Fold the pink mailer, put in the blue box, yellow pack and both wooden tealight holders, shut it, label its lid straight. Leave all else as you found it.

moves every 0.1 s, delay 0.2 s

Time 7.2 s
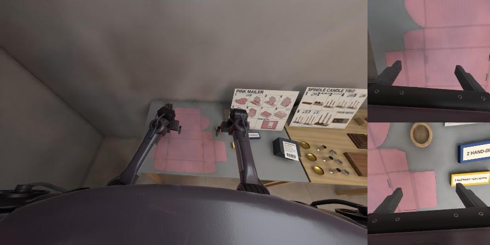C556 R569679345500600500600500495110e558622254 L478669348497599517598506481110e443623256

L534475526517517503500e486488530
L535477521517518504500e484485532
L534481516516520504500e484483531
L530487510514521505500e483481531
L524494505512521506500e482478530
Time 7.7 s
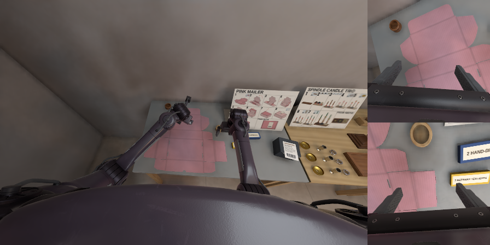C556 R569679345500600500600500495110e558622254 L499655364501586551585526455110e435617271

L517502501509521507500e482476529
L509509498506521507500e482473528
L502514495504521508500e482471526
L497517493502522508500e484469524
L493518491500522508500e486468522
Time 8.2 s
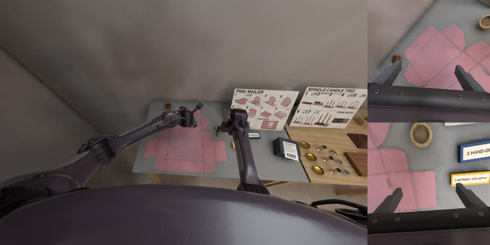C556 R569679345500600500600500495110e558622254 L509655366513577563557546432110e424604288

L486519490498520509500e488468520
L477521490496518510500e489468517
L467521490494515511500e489468514
L458520491492512511500e490469512
L453518491491509510500e490472509
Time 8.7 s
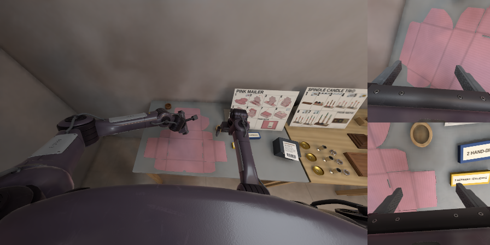C556 R569679345500600500600500495110e558622254 L501667361522582554519550416110e416586299

L450514492491507510500e491473507
L449511492491505509500e493474506
R500499499 L451507493492502508500e493477504
L455505493493501508500e494482502
L461503493493500507500e497485502
